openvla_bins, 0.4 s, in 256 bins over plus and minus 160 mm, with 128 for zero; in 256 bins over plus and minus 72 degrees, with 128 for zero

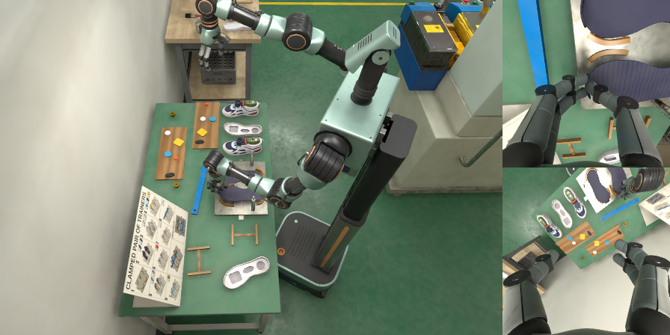R -146 -416 1285, -1 54 84, -52 72 -47, 83, tips 0 -51 145, 12 49 147, -12 49 147. L -159 102 1581, -1 55 84, 100 8 -3, 0, tips 0 7 144, 12 -5 145, -12 -4 146. Base. Camera 2323, 2 -54 -84

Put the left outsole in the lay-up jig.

128 128 128 128 128 128 169 128 128 128 128 128 128 128 128 128 127 141 148 128 128 129 0 128 128 128 128 128 128 128 128 128 128 128 128
